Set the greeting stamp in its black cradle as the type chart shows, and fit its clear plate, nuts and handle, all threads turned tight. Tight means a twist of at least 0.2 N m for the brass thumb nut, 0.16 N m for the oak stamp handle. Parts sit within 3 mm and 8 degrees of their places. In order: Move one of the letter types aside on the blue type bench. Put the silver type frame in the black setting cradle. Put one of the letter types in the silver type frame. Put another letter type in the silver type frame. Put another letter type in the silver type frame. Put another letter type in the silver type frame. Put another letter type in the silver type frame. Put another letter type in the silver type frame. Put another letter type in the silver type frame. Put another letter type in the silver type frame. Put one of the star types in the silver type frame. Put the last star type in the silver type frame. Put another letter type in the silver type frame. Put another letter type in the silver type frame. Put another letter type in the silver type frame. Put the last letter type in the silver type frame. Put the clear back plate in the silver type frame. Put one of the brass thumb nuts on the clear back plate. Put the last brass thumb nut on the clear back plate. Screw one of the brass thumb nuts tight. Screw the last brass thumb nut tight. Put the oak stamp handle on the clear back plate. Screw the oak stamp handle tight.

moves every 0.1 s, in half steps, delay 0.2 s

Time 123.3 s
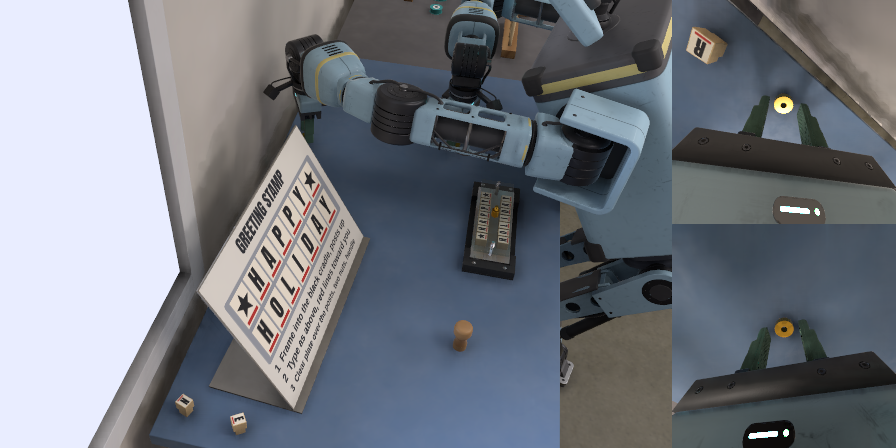C543 R576753589499600500447499415040e598696663 L489753592501600501478500598040e535692530

L500500500
R500498500 L500498500
R500484500 L500484500
R500464500 L500464500
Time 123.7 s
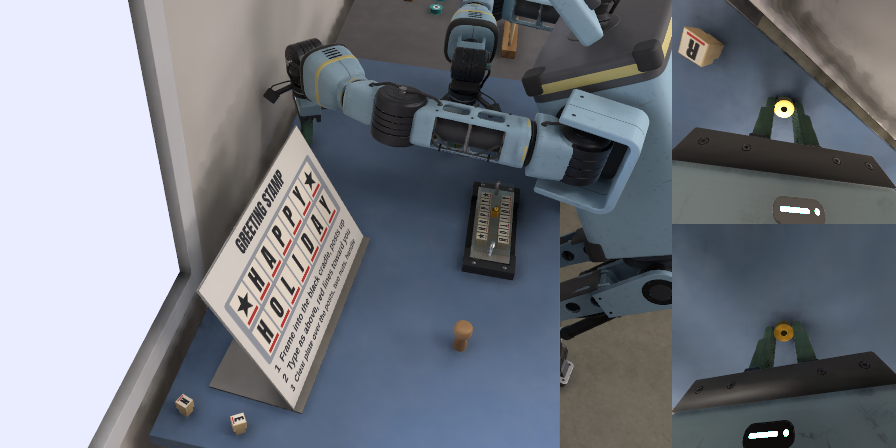C543 R576754589499600500447499415025e598697663 L489754592501600501478500598025e535693530

R504440505 L505438496
R507420512 L510416488e500448481
R514408530 L523406472
R523406553 L538406456
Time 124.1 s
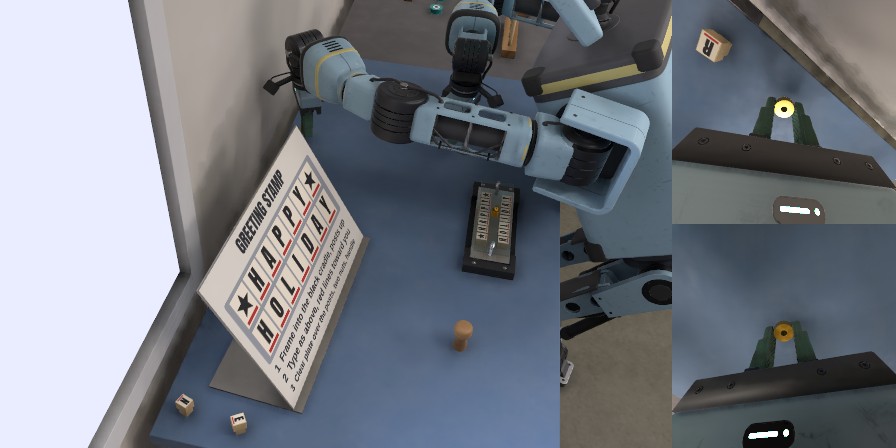C543 R577744590499600500447499415025e599690664 L490744591500600501478499598024e535686528

R535426575 L555428436
R540448592 L569448423
R546474603 L578474412e511480383
R548492607e588504585 L582492410e517488388
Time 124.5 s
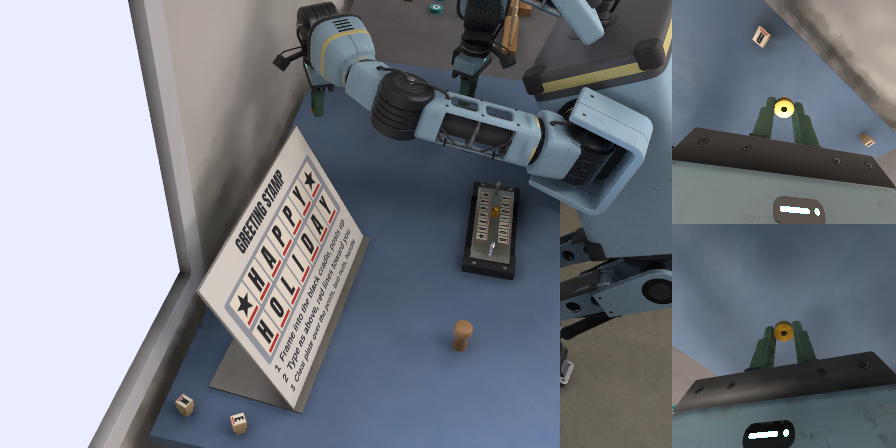C543 R582727600498600500447499415025e605683673 L498727582500600501478499598024e535678514

R549500610e599508583 L582502410e524500389
R547504608e606514575 L580502409e528506397
R544506597 L581506407e535512397
R538504581 L579504410e541514403
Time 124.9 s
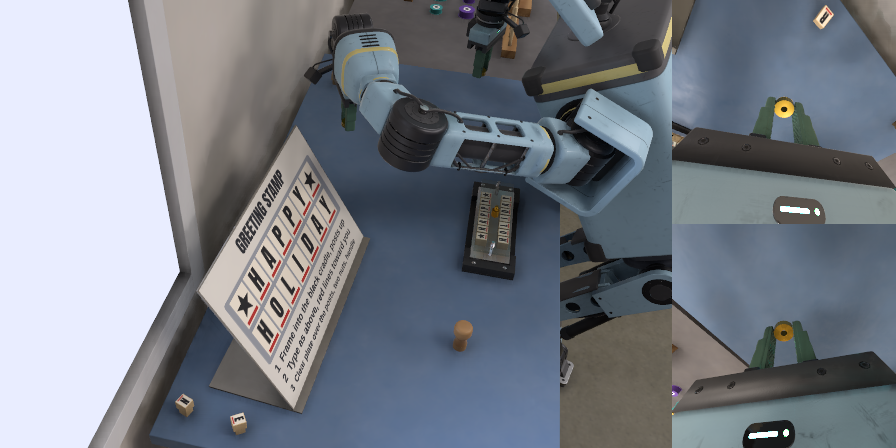C543 R592724623498600499447499415025e625684692 L514724563499600501478499598024e538675489

R527504558 L572504421
R517504540 L560504432
R508502522 L544504450
L528504468
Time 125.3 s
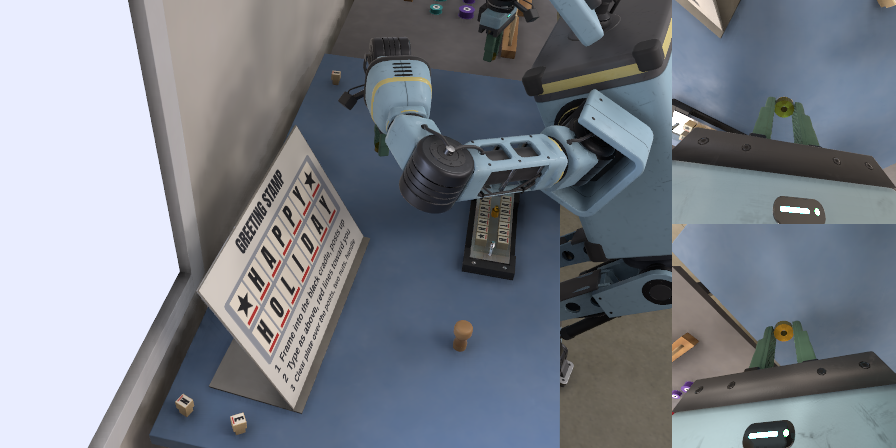C543 R601725641499600499447499415025e645688702 L531725543499600501478499598024e547678467

L512502484
L503500495
hold
hold
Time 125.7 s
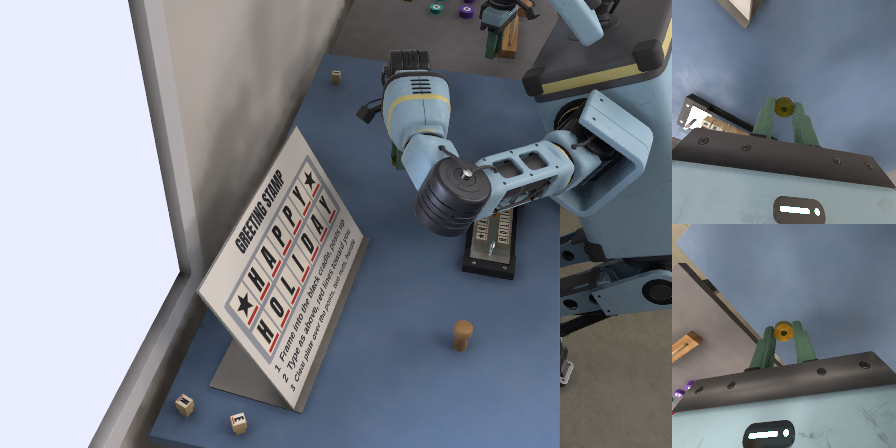C543 R602725643499600500447499415025e648688703 L538725535500600501478499597024e551681460

B499502501
B496506505
B493511510
B489517514
B486523518
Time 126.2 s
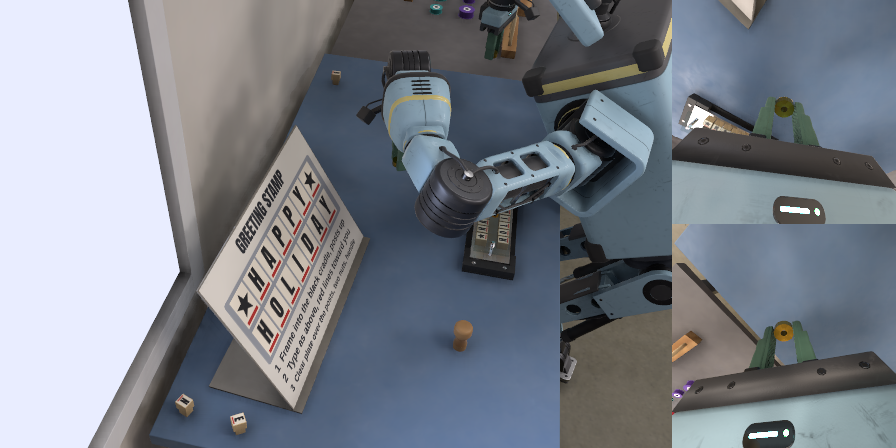C543 R601725642499600499447499415025e647688701 L538725534500600500477500597024e552681458

B484527522
B481530525
B479532527
B479534528
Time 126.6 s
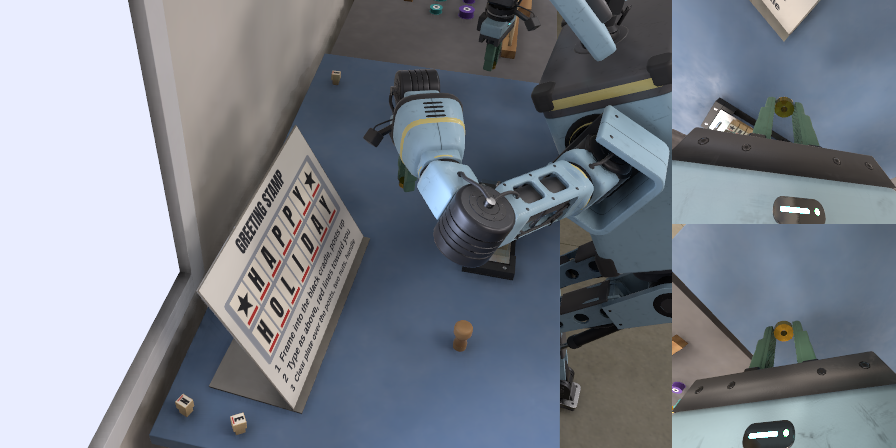C543 R598725625499600499453499412025e638688685 L541725513500600501471499596024e562681435

B479534528
B479533527
B480531526
B482528524
